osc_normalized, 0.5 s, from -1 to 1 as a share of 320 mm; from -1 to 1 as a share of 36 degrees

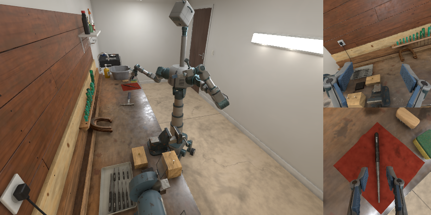R -107 -818 123, 7 -51 -86, -99 -15 1, 40. L 452 161 509, 80 -58 -15, -59 -72 -37, 96. Base. Camera 1393 647 871, -73 -46 -51, -54 84 1

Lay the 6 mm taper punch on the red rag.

[-0.006, 0.043, 0.069, 0.000, 0.000, 0.000, 0.16, 0.000, 0.000, 0.000, 0.000, 0.000, 0.000, -1.00, 0.000, 0.000, 0.000]
